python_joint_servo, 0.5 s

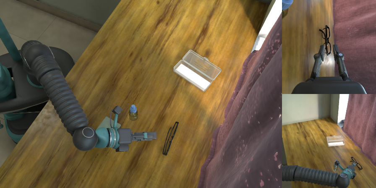R joints 77 38 55 66 71 -157, 422 -680 78, 91 -11 -40, 34 -34 88, 25. Torso joints 133. Camera 251 -1048 1098, 17 46 -87, 95 -32 1
arm.servo_j([1.345, 0.656, 0.961, 1.153, 1.234, -2.745])
arm.gripper.move(0.025)
torso.move(0.133)

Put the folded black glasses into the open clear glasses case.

arm.servo_j([1.331, 0.721, 0.962, 1.261, 1.246, -2.915])
